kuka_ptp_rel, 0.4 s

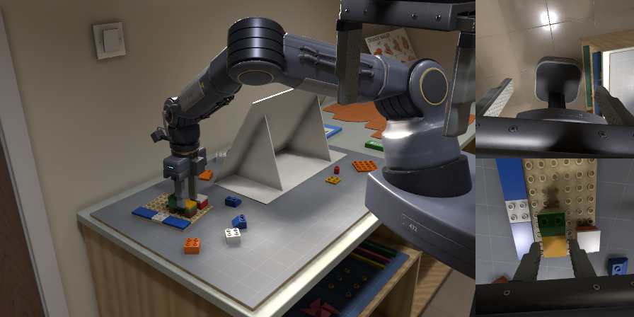R joints 7 69 -76 86 -112 -57 155, 389 -553 61, 2 -3 -100, -90 -44 0, 38. L joints -31 28 -1 68 -17 94 30, 469 71 454, 0 0 -100, 0 -100 0, 110. Torso joints 574. Base. Camera 812 327 577, -50 -77 -39, -83 56 -3

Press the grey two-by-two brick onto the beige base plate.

R: PTP_REL {A1 -4.44, A2 -5.26, A3 -5.83, A4 0.67, A5 -5.46, A6 -5.74, A7 2.48}
R: GRIP(45.6)
